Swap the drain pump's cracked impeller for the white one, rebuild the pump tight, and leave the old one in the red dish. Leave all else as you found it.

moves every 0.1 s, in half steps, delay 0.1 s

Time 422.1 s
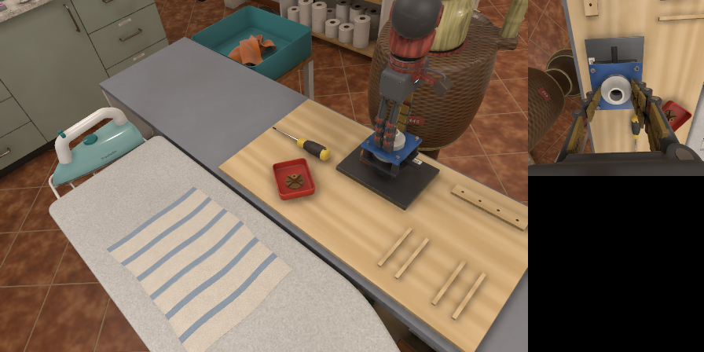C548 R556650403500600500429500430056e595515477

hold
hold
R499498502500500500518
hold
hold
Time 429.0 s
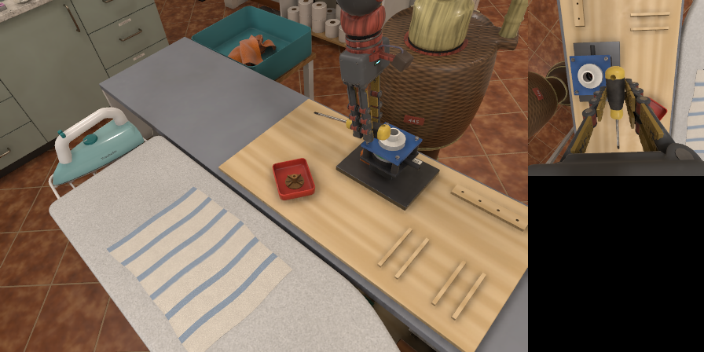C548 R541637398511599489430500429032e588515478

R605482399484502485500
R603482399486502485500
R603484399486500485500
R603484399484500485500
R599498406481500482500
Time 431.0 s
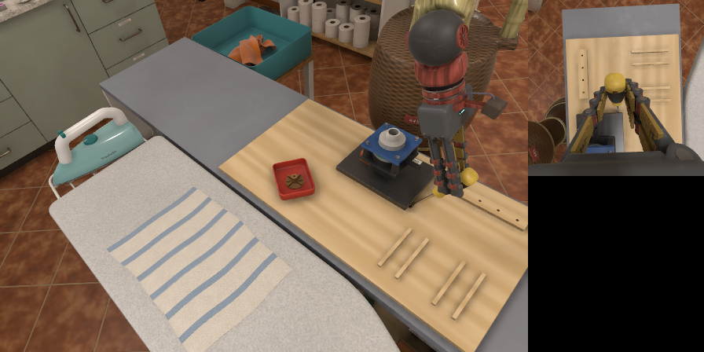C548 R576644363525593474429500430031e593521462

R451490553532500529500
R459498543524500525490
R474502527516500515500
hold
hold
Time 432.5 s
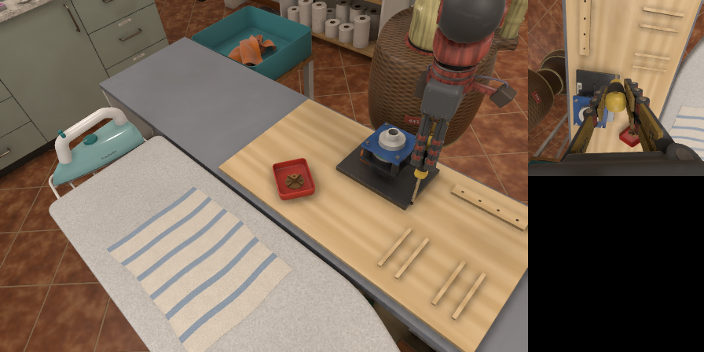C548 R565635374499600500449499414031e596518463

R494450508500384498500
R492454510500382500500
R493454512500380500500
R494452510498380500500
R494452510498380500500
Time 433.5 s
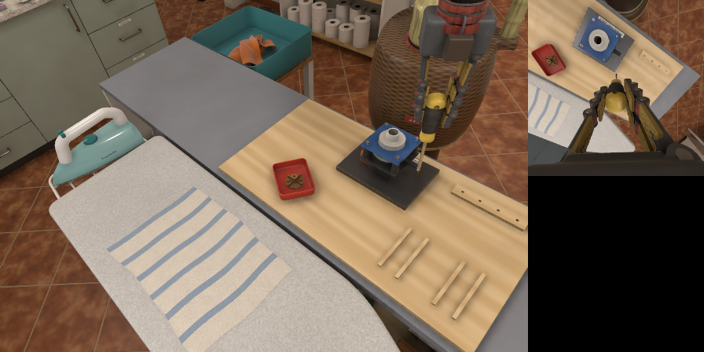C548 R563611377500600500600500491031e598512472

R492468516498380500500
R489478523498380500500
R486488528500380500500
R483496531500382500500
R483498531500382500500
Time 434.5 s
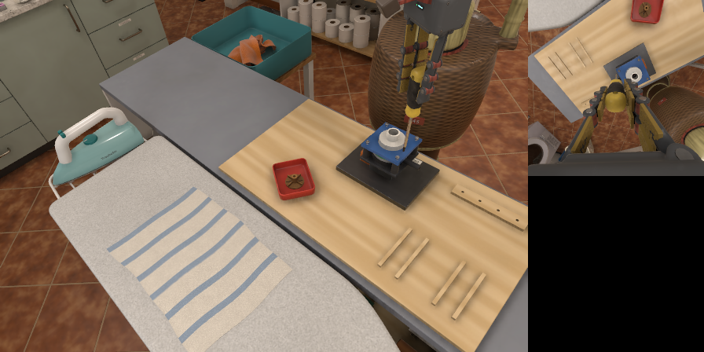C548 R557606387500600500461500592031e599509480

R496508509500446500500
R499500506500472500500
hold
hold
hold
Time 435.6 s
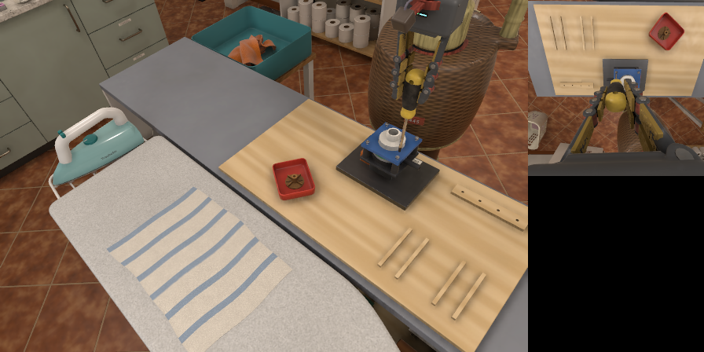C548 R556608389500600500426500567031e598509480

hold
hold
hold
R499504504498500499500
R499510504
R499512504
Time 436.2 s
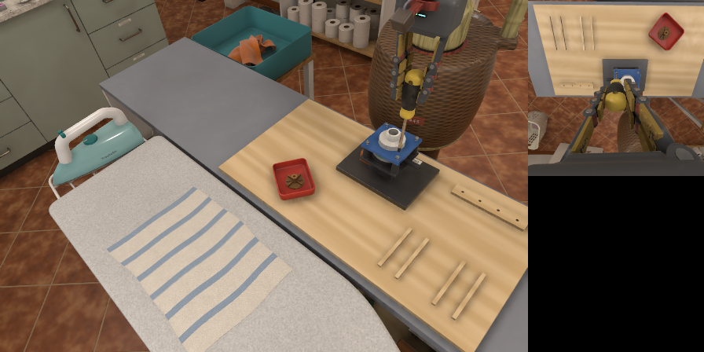C548 R556609389500600500426500567031e598509480

R499510502
R499512502
R499510502500508500500
R499506504500548500500
R499502504500592500500
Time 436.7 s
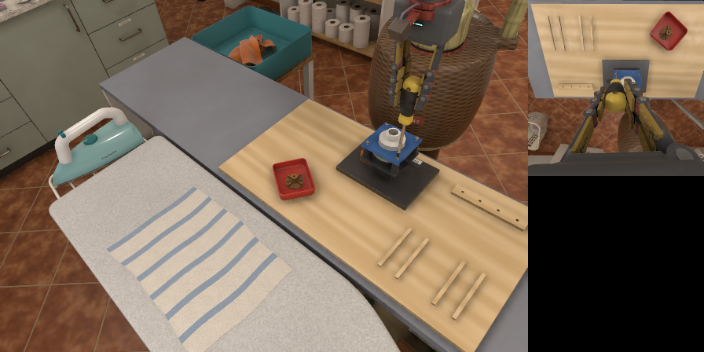C548 R556612389500600500427500569031e598510480

R497502505500620500500
R497500505501626498500
R497500505501626498500
R497500505501626498500
R499500506500628500500
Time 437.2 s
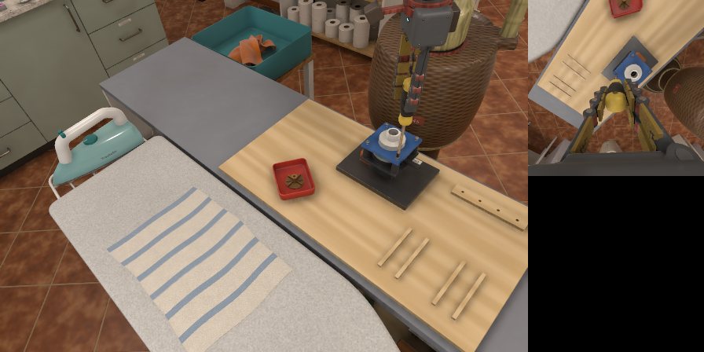C548 R555613389500600500512500599031e598510480

R499500506500620500500
R499500504500578500500
R499500502500534498500
hold
hold
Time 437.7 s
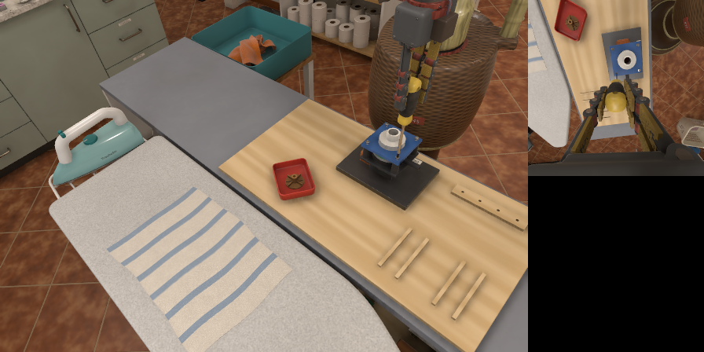C548 R555613390500600500579500562031e598510480

hold
R501500506498548500500
R501500506500596500500
R501500506500624500500
R501500506500626500500
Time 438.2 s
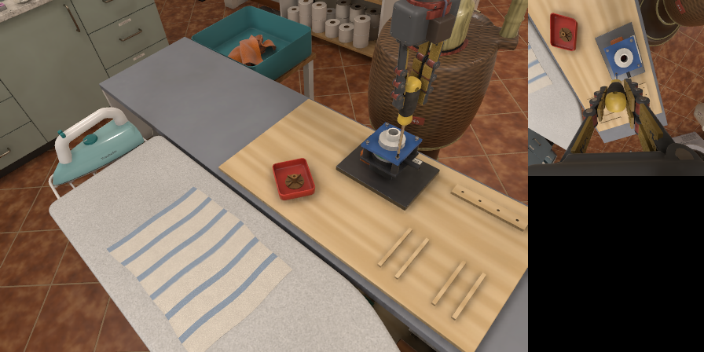C548 R556613390500600500594500534031e598509480

R501500506500628500500
R501500504500628500500
R503500503501628498500
R503500503502628500500
R503500503500628500500
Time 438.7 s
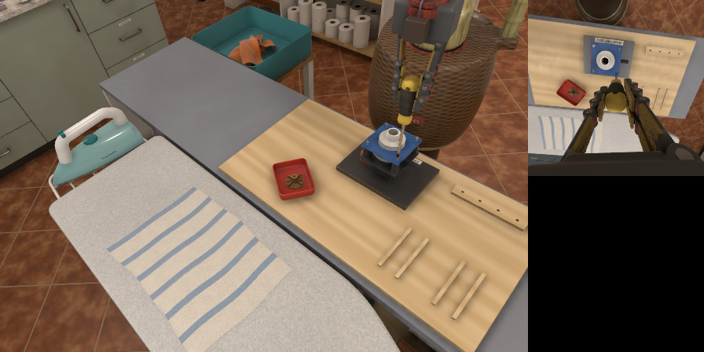C548 R556613390500600500574500432031e598509481

R502502501500628500500
R500500502502628500500
R500500500501628498500
R500500500501626498500
R500500500502626500500
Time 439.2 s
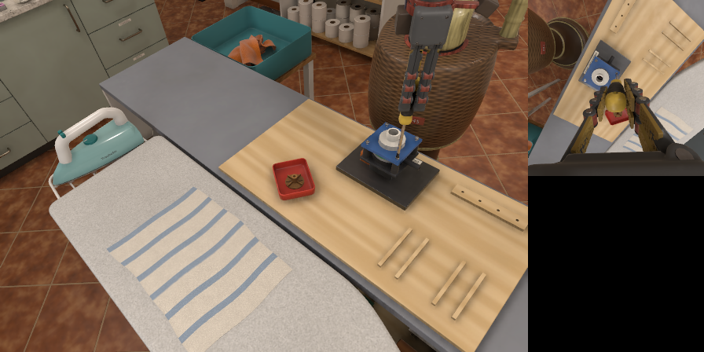C548 R557613390500600499473499404031e598509481

R500500500502628500500
R500500502502628500500
R499500502502628500500
R499500502502620500500
R499496502501580498500
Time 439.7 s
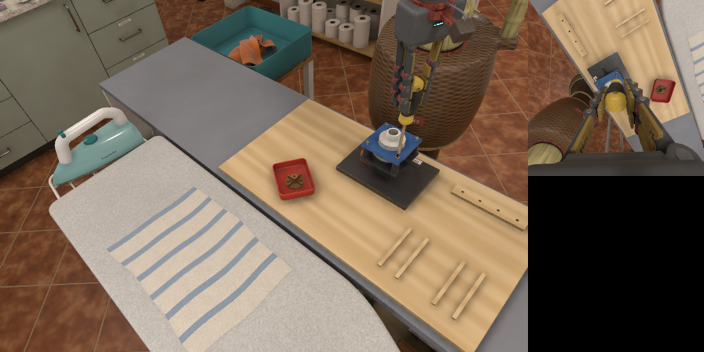C548 R557613389500600499402500480031e598509480

R499492502500526498500
R501490504500458500500
R503490505500406500500
R503494505500380500500
R501496506498376500500
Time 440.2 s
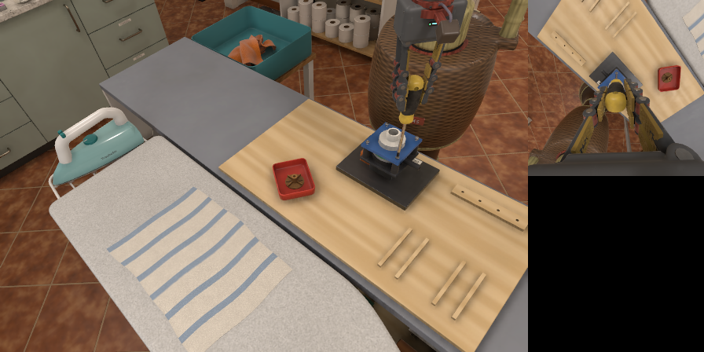C548 R557612389500600500401500484031e598509480

R499496506498374500500
R498496507498374500500
R498496507500374500500
R498496507500374500500
R497496505498374500500
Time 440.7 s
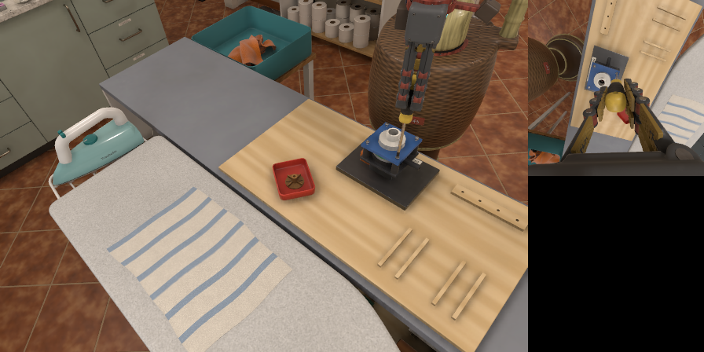C548 R557612390500600499469499405031e599509481

R497496505498374500500
R495496505498374500500
R495496505500374500500
R495498503500376500500
R497498503498374500500
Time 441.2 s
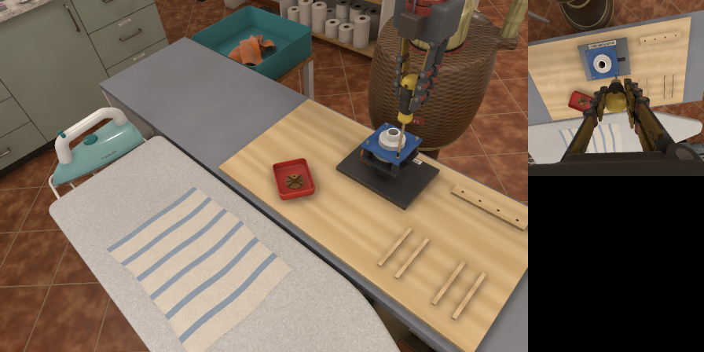C548 R556612390500600499562499421031e598509481

R496496501498374500500
R496494501498374500500
R496496501498374500500
R496498501498374500500
R498498500498374500500
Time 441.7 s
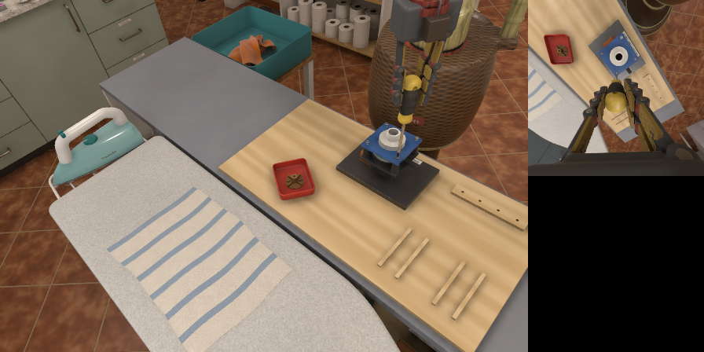C548 R556612390500600500598500518031e598509481

R500496500498374500500
R500496500498374500500
R500498500498382500500
R500502500498422500500
R500506502
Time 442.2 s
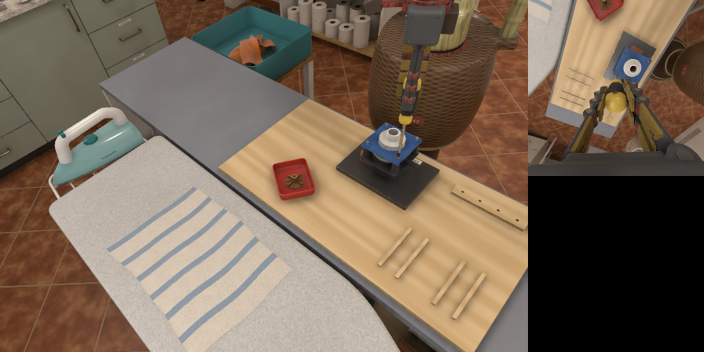C548 R555612389501600500521500598031e598510480

hold
hold
hold
R499500504500548500500
R499500504500596498500
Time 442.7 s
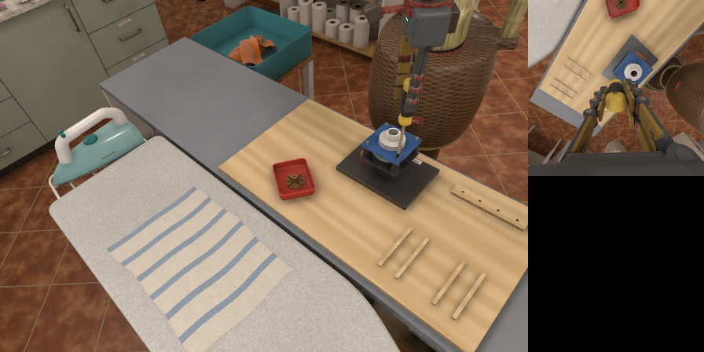C548 R555613389500600499507501600031e598510480

R498500507500624498500
R499502506500628498500
R499500506500628500500
R501500506502628500500
R501500504501628498500
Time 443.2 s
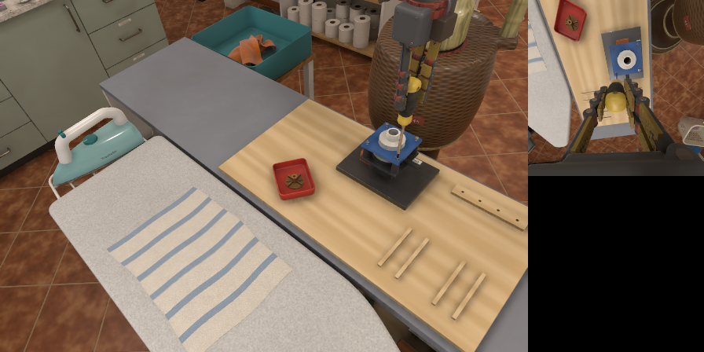C548 R555613390500600499585500552031e598510480

R501500506500628498500
R501500506500628500500
R503500505500628500500
R503500503502628500500
R500500502501628498500
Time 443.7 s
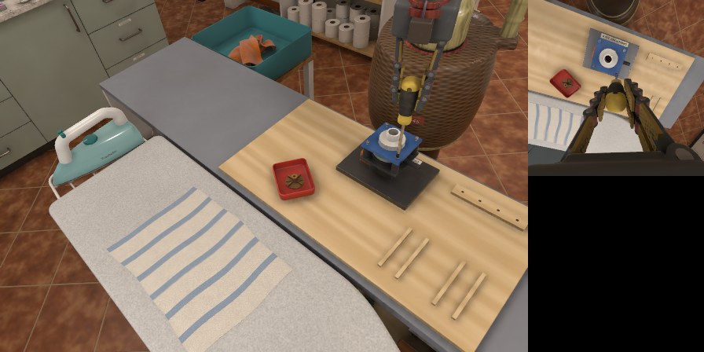C548 R556613390500600499591500458031e598509481

R500500502501628498500
R500500502500628500500
R502500501500626500500
R502502501502626500500
R500502500502628500500
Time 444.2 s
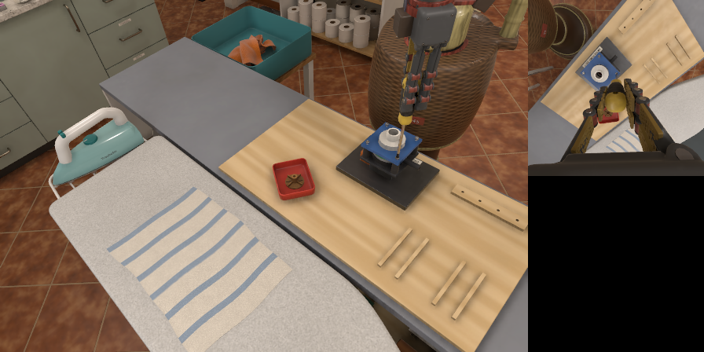C548 R557613390500600499495499400031e598509481

R500502500502628500500
R498502500502628500500
R498500500502628500500
R498502500501628498500
R499500502500620500500
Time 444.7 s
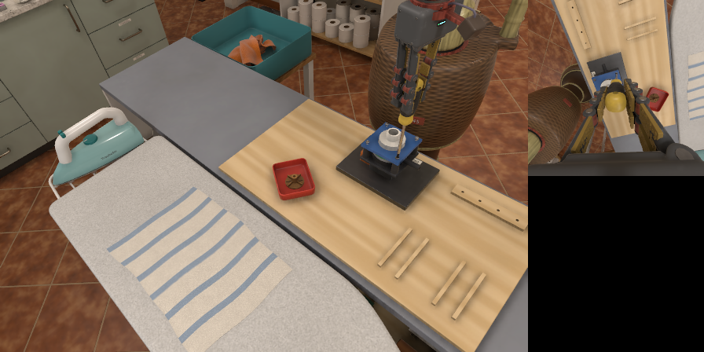C548 R557613389500600499409500459031e598510480

R499496502500580500500
R499492504500526500500
R501490504500458500500
R501492504500408500500
R501494506500380500500
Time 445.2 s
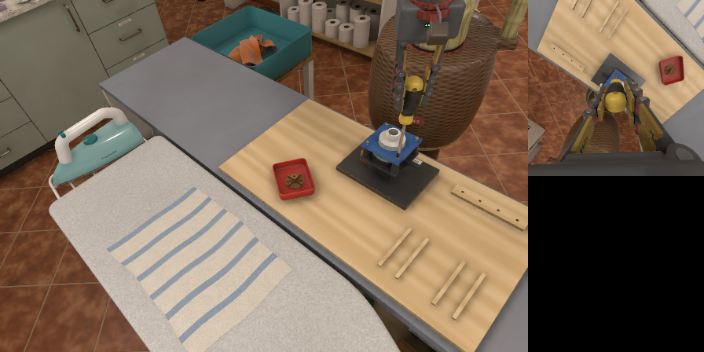C548 R556612389500600499400500502031e598510480

R501496506498376500500
R499496506498374500500
R499496506498374500500
R498496507500374500500
R498496507500374500500
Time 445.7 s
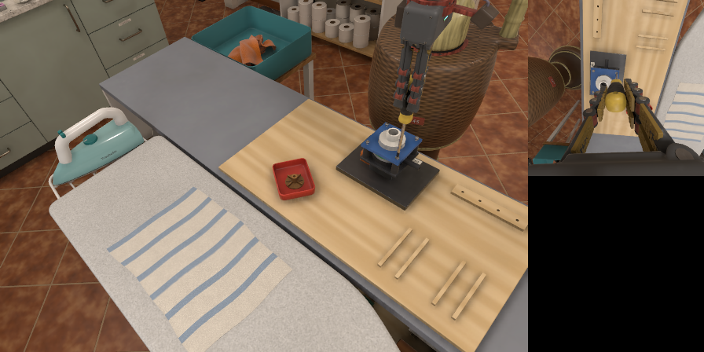C548 R557612390500600499440499420031e599509481

R498496507500374500500
R497496505498374500500
R495496505498374500500
R495496505498374500500
R495498503500374500500
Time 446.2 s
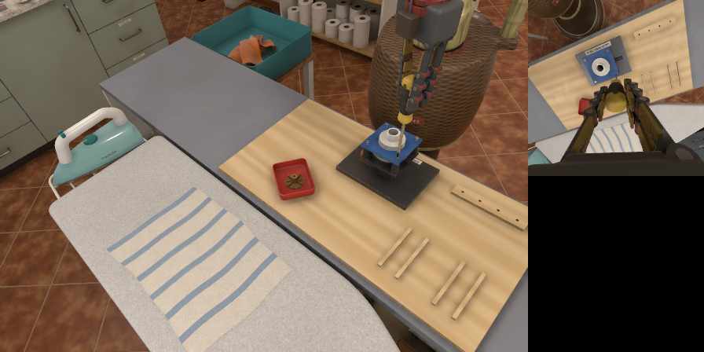C548 R556612390500600499553499415031e599509481

R496498501500374500500
R496498501498374500500
R496496501498374500500
R497496503498374500500
R498496500498374500500
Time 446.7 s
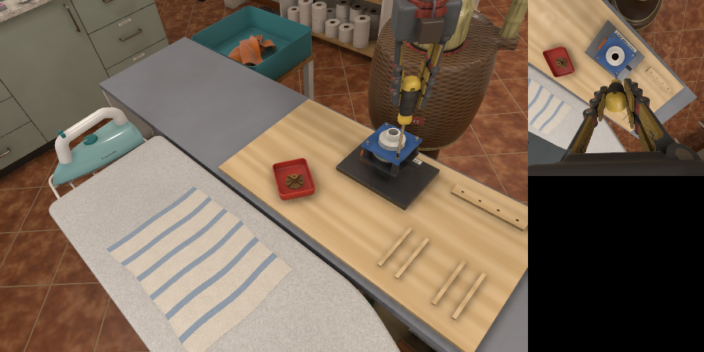C548 R555612390500600500600500508031e598509481

R498496500498376500500
R500496500498376500500
R500496500498374500500
R500498500498382500500
R500502500498422500500
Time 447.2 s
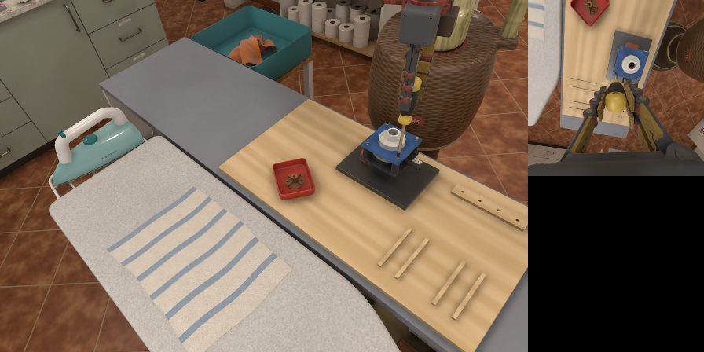C548 R555612389500600500540500592031e598510480

R500506502
R499504504500494500500
hold
hold
hold
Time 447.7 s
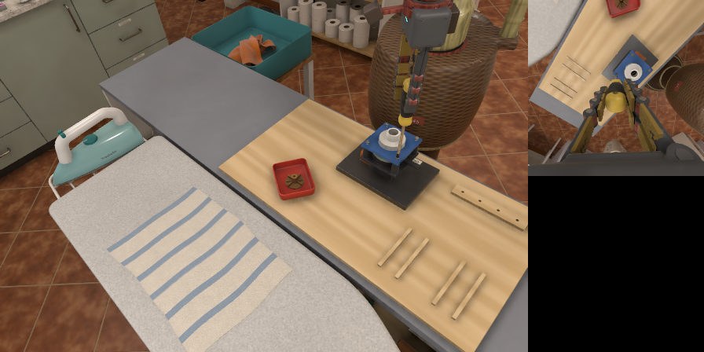C548 R555613389500600499506501600031e598510480

R499500504500548500500
R499500504500598500500
R499500506500626500500
R499500506502628500500
R499500506500628498500
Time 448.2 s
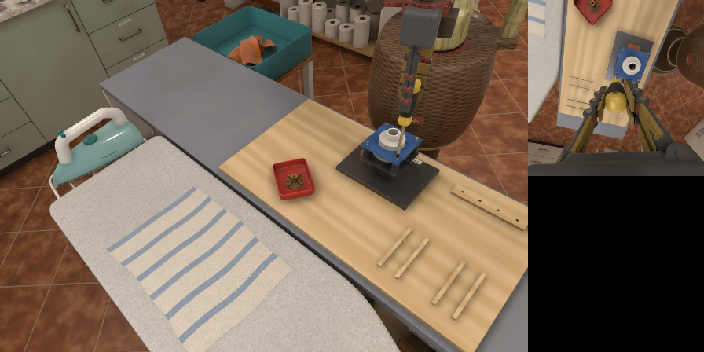C548 R555613390500600499555501584031e598510480

R499500506500628498500
R501500506500628500500
R501500506502628500500
R501500504502628500500
R501500504501628498500
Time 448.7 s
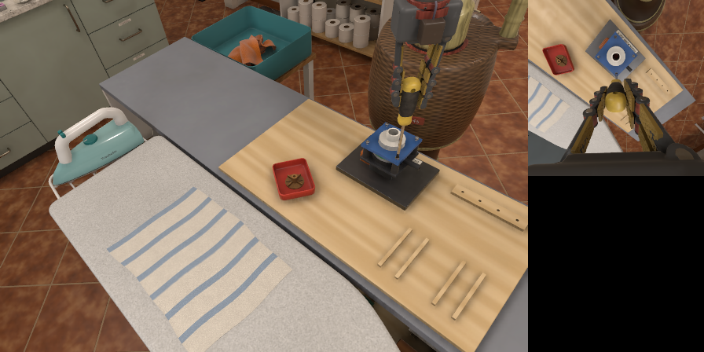C548 R556613390500600499600500490031e598510481

R503500503500628500500
R503500503500628500500
R503500503500628500500
R502500501501628498500
R500500502501626498500
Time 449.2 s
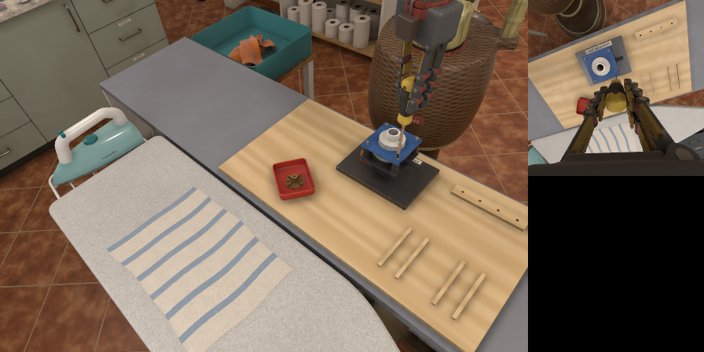C548 R556613390500600499547499412031e598509481

R500500500502626500500
R500500500502628500500
R500500500502628500500
R500500500500628500500
R500500500500626500500
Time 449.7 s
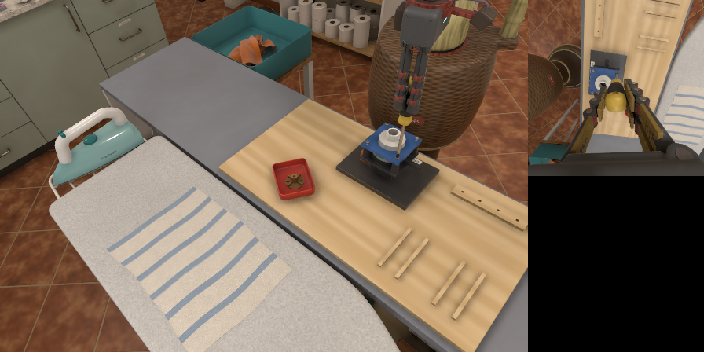C548 R557613389500600499434500425031e598510480

R498500500502626500500
R498500500501620498500
R499496502500580498500
R501492504500526500500
R501490504500458500500
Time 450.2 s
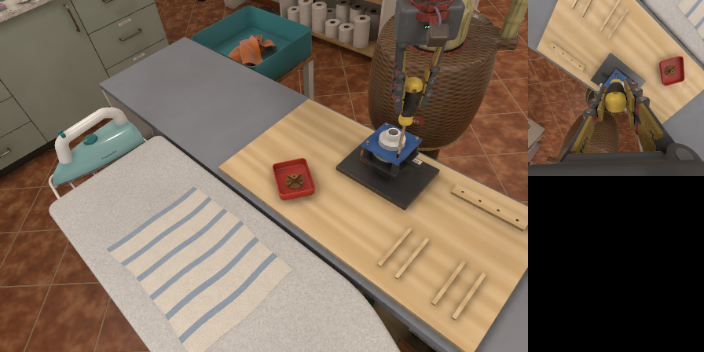C548 R556613389500600499401500512031e598510480

R501490504500406500500
R501494506498380500500
R501496506498374500500
R502496508498374500500
R499496506500374500500
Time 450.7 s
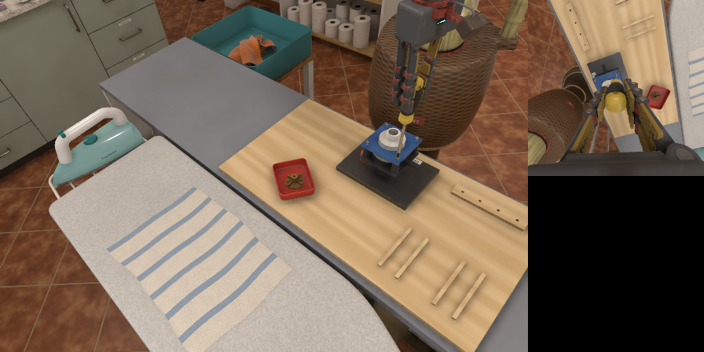C548 R557612389500600499417500444031e599509481

R498498507500376500500
R497498505500374500500
R498496507498374500500
R498496507498374500500
R495496505498374500500
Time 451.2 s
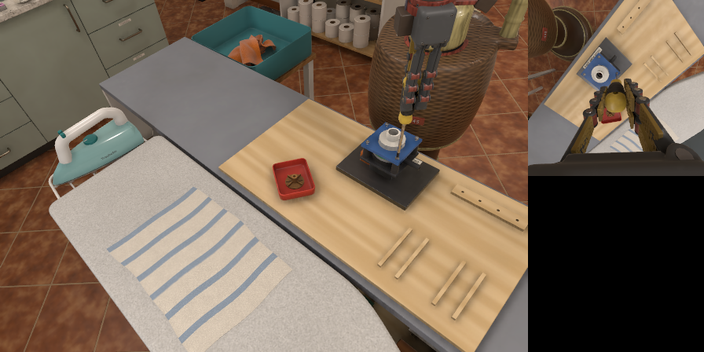C548 R557612390500600500512500401031e599509481

R495498503500374500500
R494496501500374500500
R495496503498374500500
R497496503498374500500
R497496503498374500500
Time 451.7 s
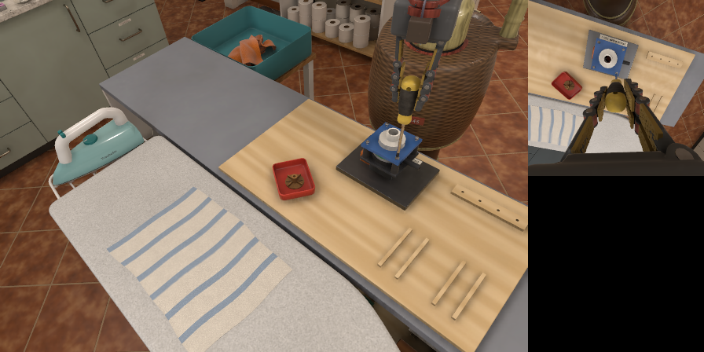C548 R556612390500600500589500454031e598509481

R498496500498374500500
R498498499498374500500
R498498500498374500500
R498496500498374500500
R500496500498374500500
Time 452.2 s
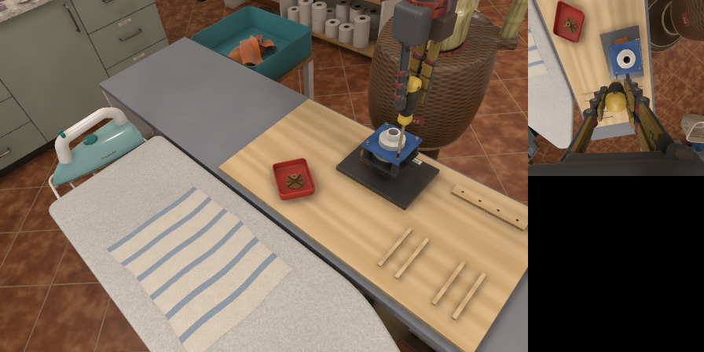C548 R555612390500600499575500566031e598510480

R500496500498382500500
R500502500498422500500
R500506502
hold
R499500502500500500500
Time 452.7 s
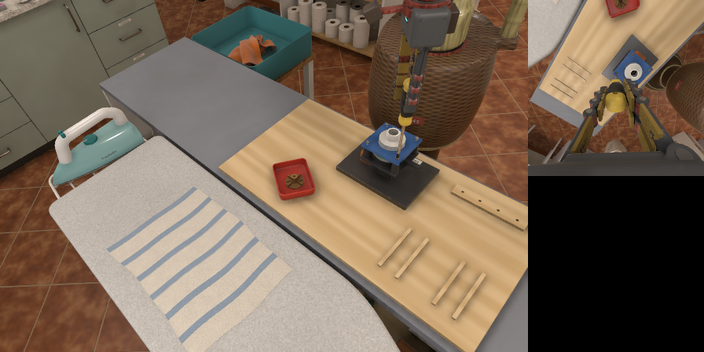C548 R555613389500600500506500600031e598510480

R499500502
hold
hold
R499500504500550500500
R499500506500598500500
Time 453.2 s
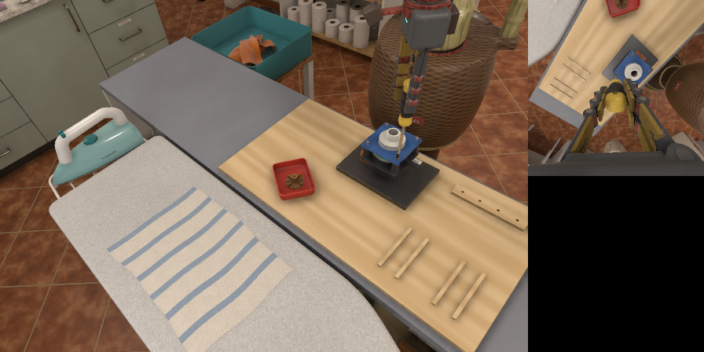C548 R555613389500600500506500600031e598510480

R499500506500626500500
R499500506500628500500
R499500506502628500500
R499500506501628498500
R499500506500628498500
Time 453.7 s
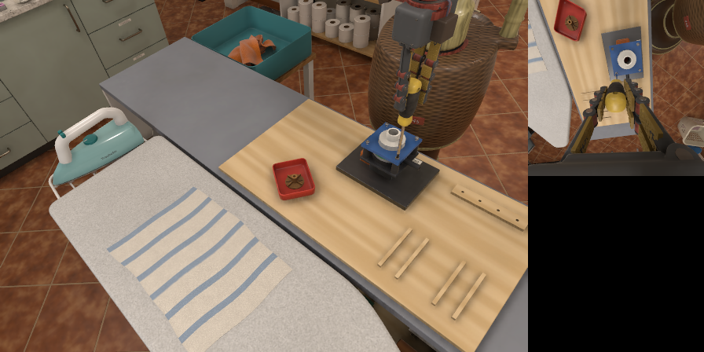C548 R555613390500600500585500552031e598510480

R502500508500628500500
R503500505500628500500
R503500505502628500500
R503500503501628498500
R503500503501628498500
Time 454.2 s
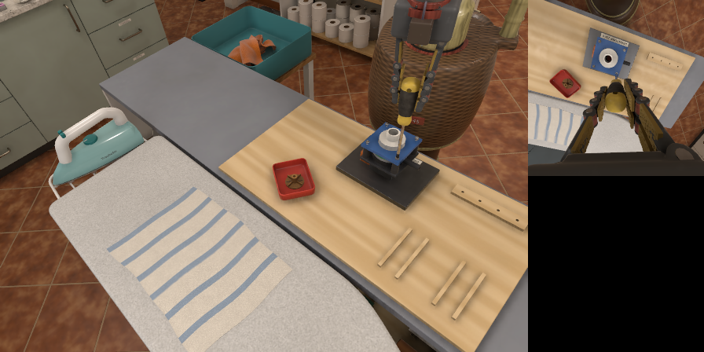C548 R556613390500600499586500448031e598510481

R502500501501626498500
R502500501502626500500
R502500501502626500500
R502500501500628500500
R500500502500628498500
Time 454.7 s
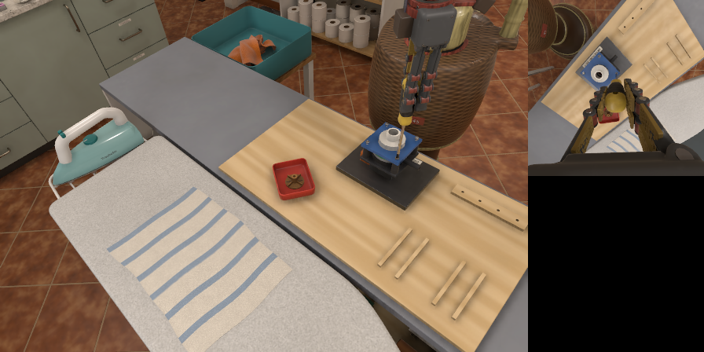C548 R557613390500600500494500400031e598510481

R500500500501628498500
R500500498501626498500
R500500498502626500500
R498500500502626500500
R499500502500618500500
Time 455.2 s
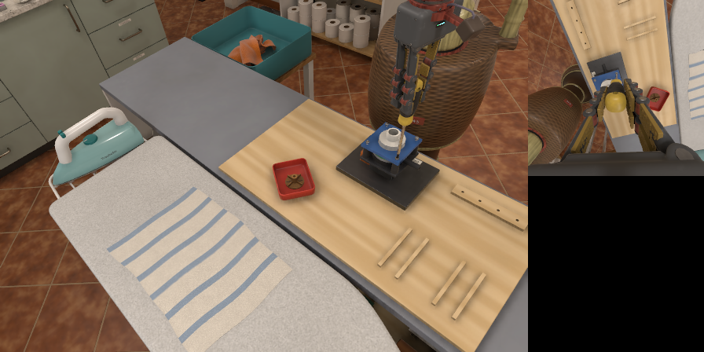C548 R557613389500600500413500450031e598510480

R499496502500578500500
R499490502500526500500
R501490504500458500500
R501492506498408500500
R502496508498380500500
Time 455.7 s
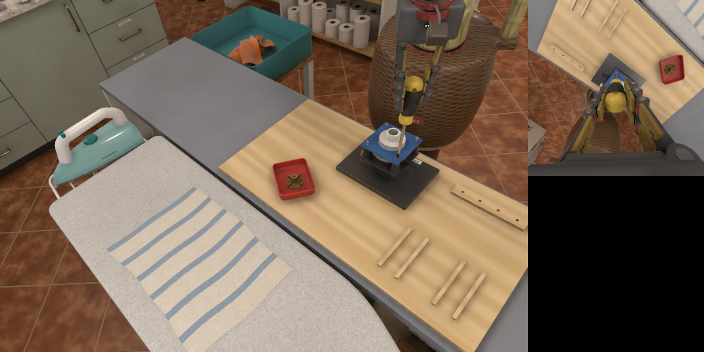C548 R556613389500600500400500504031e598510480

R501496506498374500500
R499496506500374500500
R499496506500374500500
R498496507500374500500
R498496507498374500500
